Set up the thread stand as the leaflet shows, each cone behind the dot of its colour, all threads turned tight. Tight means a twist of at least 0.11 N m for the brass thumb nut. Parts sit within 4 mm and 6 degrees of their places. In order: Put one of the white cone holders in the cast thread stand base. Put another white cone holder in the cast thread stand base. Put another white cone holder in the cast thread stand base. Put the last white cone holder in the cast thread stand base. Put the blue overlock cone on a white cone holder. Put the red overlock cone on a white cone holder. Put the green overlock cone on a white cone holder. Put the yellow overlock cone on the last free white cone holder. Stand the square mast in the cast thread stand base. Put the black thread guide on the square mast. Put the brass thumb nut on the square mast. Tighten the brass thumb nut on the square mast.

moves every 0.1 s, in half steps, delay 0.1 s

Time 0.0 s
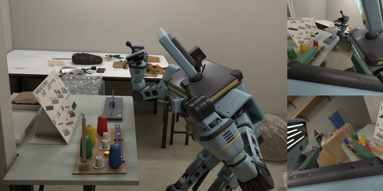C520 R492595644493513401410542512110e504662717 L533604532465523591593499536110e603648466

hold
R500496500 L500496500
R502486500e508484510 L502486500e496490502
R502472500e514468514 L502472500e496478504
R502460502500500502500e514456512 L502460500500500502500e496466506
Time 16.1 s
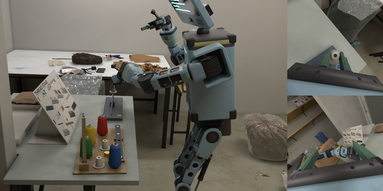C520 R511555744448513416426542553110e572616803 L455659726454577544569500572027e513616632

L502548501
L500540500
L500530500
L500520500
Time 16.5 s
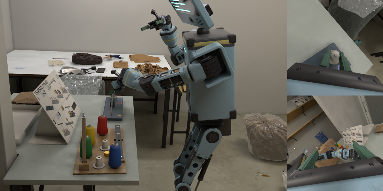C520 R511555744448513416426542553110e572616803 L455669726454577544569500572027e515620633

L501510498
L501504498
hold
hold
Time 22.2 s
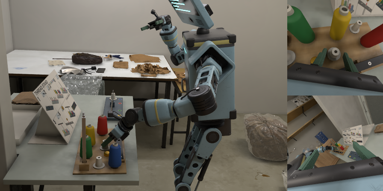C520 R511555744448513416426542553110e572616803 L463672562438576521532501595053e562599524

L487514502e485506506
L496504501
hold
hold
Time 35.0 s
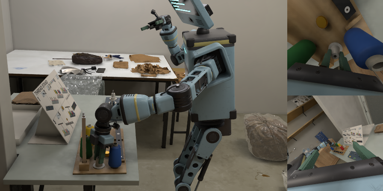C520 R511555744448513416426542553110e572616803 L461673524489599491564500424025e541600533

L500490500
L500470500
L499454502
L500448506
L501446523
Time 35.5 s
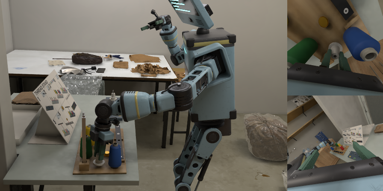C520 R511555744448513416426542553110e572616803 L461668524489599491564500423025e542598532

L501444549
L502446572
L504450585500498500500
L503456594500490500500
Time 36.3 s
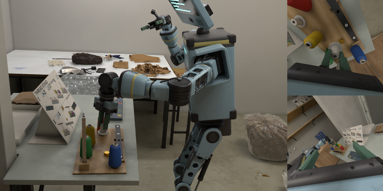C520 R511555744448513416426542553110e572616803 L462646555490599490574500433025e539594533

L502478604500472500500
L502482604501472498500e451498541
L499488605501472498500
L499494605500472500500
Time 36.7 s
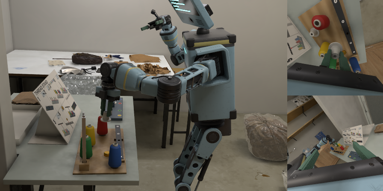C520 R511555744448513416426542553110e572616803 L462641577493599488586500449025e529594541

L499498605502472501500
L498502604502472501500
L498506604500472500500
L498510604500472500500e454500571
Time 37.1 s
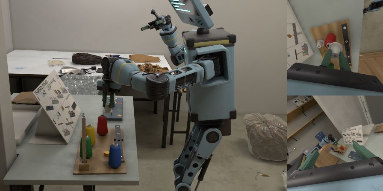C520 R511555744448513416426542553110e572616803 L461641600496599487595500469025e517596554

L498510604502472501500e458490572
L498512604502472501500
L498512604500472500500
L498514604500472500500
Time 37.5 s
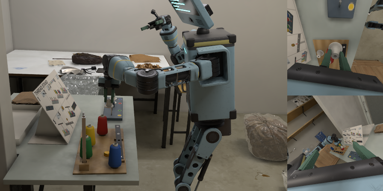C520 R511555744447513416426542553110e572616803 L460643623499599487600500490025e508596570

L498512604501472503500
L498512604501472503500
L498512604500472500500
L499510605500472500500
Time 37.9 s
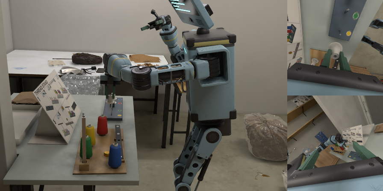C520 R511555744448513416426542553110e572616803 L460646646502599487599500512025e502598590

L499510605501472503500
L499510592501474503500
L501508570502480501500
L501504542502488501500
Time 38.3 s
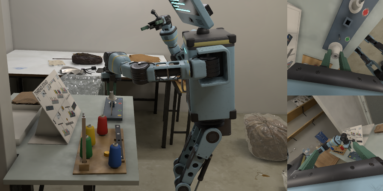C520 R511555744447513416426542553110e572616803 L459648668505599488595500533025e502597613

L499500516
hold
hold
hold
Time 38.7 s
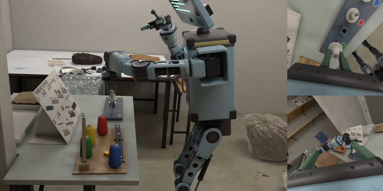C520 R511555744448513416426542553110e572616803 L459649674505599489593500538025e503597619

L503508497496500499500
L506514496492500498500
L505518497
L503518499498500499500
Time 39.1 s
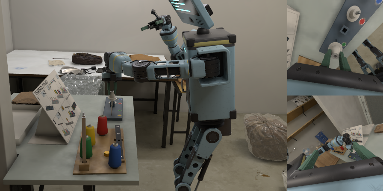C520 R511555744448513416426542553110e572616803 L460650673506599486593500538025e503597620

L500518500
L500520500
L500526500
L500532500
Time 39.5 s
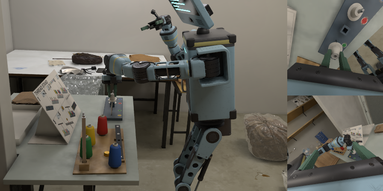C520 R511555744448513416426542553110e572616803 L460654673506599485593500538025e503599620

L500540500
L500546500
L501550498
L501546496
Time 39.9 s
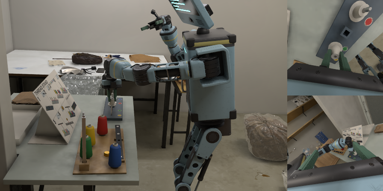C520 R511555744448513416426542553110e572616803 L460663674506599486593500538025e505603622

L501534498
L501522498
L501510498
L501506498
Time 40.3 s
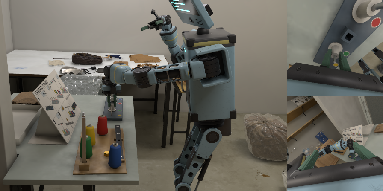C520 R511555744448513416426542553110e572616803 L460670673506599486593500538024e506606623

hold
hold
L501506498500500500520
hold
hold
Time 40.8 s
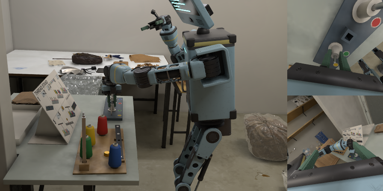C520 R511555744448513416426542553110e572616803 L460670673506599486593499538030e506606623

hold
hold
hold
hold
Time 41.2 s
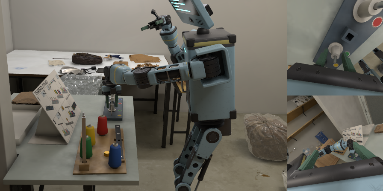C520 R511555744448513416426542553110e572616803 L460671673506599486593500538044e506607623

L499480502500500500508
L498460506
L498450508
L498452508
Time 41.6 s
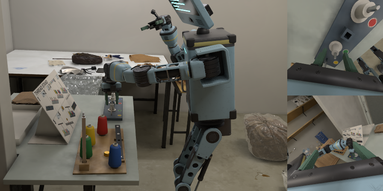C520 R511555744448513416426542553110e572616803 L460665674506599486593500538052e505605623

L496456507
L497462503
L494474487502502501500
L486486466504504501500
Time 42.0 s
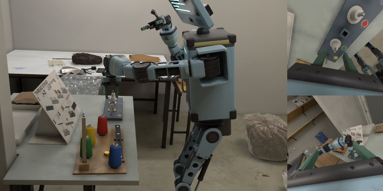C520 R511555744448513416426542553110e572616803 L459656675506599486593500537052e504600623

L476494438508506502500
L468494418510508503500
L465494407510508503500
L465494407512508502500e499508411
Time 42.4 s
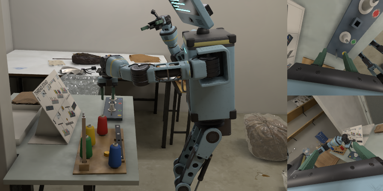C520 R511555744448513416426542553110e572616803 L453654660503600491595500533052e502599609

L465496407512508502500e506510416
L466498405511508504500
L466498405511510504500
L466500405510510501500
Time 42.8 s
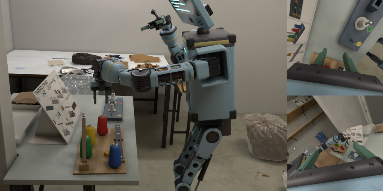C520 R511555744448513416426542553110e572616803 L446653639500600500596500526052e503601590

L465502407510508501500
L465504407511508504500
L468508405512508502500
L468510403510508501500
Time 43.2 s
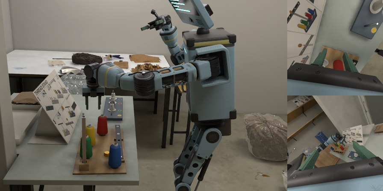C520 R511555744448513416426542553110e572616803 L439654619499600509598500519052e506601577

L471516407512510502500
L477524408512510502500
L491532419510508503500
L505538432508506502500
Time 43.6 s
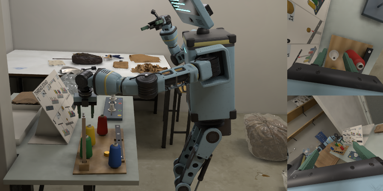C520 R511555744448513416426542553110e572616803 L434658598498598517599499513052e509601571

L515540452508506501500
L518534472506504500500
L513518487504502501500
L506506496
